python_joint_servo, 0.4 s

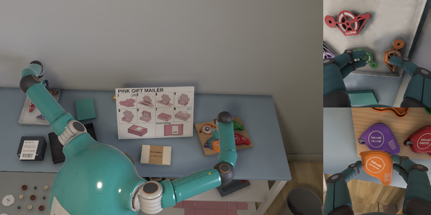R joints 98 56 -71 72 -91 88 -110, 610 -238 81, 1 -1 -100, 85 -53 2, 66, tips 0 -41 145, 12 39 147, -12 44 147. L joints 71 113 -105 64 -40 62 -12, 234 750 29, -6 -6 -100, 79 61 -8, 48, tips 0 35 129, 12 -30 131, -12 -31 131. Torso joints 424. Base. Camera -367 -605 1652, 49 38 -79, 64 -76 3
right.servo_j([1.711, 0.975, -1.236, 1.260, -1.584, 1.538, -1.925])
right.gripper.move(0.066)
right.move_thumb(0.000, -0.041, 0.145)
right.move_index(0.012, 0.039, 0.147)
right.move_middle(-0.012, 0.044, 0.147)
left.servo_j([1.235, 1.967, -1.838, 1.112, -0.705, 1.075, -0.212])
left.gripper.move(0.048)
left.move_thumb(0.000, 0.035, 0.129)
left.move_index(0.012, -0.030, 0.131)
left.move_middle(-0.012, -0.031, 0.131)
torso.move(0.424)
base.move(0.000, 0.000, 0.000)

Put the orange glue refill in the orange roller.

right.servo_j([1.711, 0.976, -1.236, 1.261, -1.584, 1.538, -1.925])
right.gripper.move(0.051)
right.move_thumb(0.000, -0.029, 0.144)
right.move_index(0.012, 0.029, 0.146)
right.move_middle(-0.012, 0.035, 0.147)
left.servo_j([1.228, 1.952, -1.837, 1.117, -0.707, 1.077, -0.208])
left.gripper.move(0.046)
left.move_thumb(0.000, 0.032, 0.129)
left.move_middle(-0.012, -0.030, 0.131)
